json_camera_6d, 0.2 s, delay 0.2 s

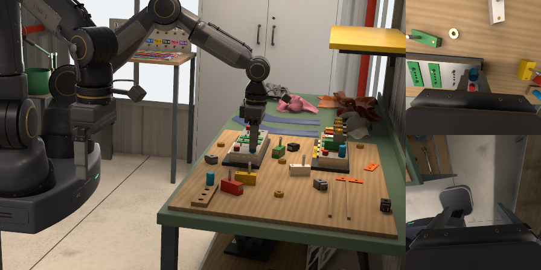R -206 53 1105, -4 96 27, -22 26 -94, 110. L 150 25 1711, -4 96 27, -22 25 -94, 20. Base. Camera 562, 4 -96 -27
{"right": {"position": [-0.206, 0.053, 1.105], "rotation": [0.976, 0.097, -0.197, -0.216, 0.259, -0.942], "gripper": 0.110}, "left": {"position": [0.150, 0.025, 1.711], "rotation": [0.974, 0.094, -0.204, -0.222, 0.254, -0.941], "gripper": 0.020}, "base": [0.000, 0.000, 0.000]}

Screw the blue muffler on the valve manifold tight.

{"right": {"position": [-0.207, 0.053, 1.105], "rotation": [0.976, 0.097, -0.197, -0.216, 0.259, -0.941], "gripper": 0.110}, "left": {"position": [0.148, 0.025, 1.712], "rotation": [0.384, 0.269, -0.884, -0.923, 0.069, -0.380], "gripper": 0.013}, "base": [0.000, 0.000, 0.000]}
